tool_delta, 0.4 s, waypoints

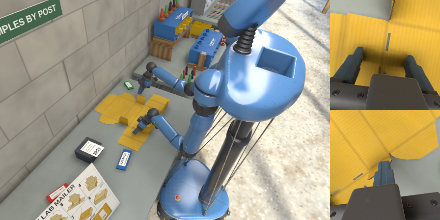R -87 1102 1289, -34 92 -19, -66 -9 74, 0. L -77 1187 1009, -44 88 20, 41 0 91, 79. Base. Camera 1207, 7 70 71, 100 -9 0

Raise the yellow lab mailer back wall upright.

R509536525496482450501 L493499512500501500501 B500500500
